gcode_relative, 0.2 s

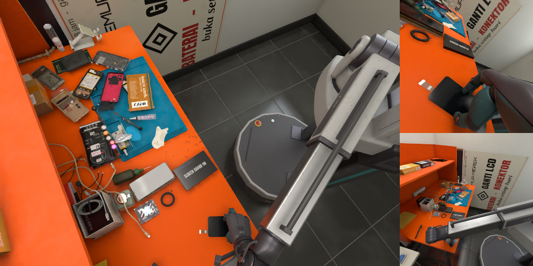R 359 579 776, 3 1 -100, 27 -96 -1, 48, tips 16 14 122, 23 71 123, 6 81 123, -8 29 69, -17 30 60. Camera 527 648 1670, 2 -41 -91, -96 -25 9

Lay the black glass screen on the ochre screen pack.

G91 G1 X-0.2 Y1.0 Z2.9 A0.0 B0.0 C0.0 S31.9
M100 (ring) 0.0 -0.3 -1.1
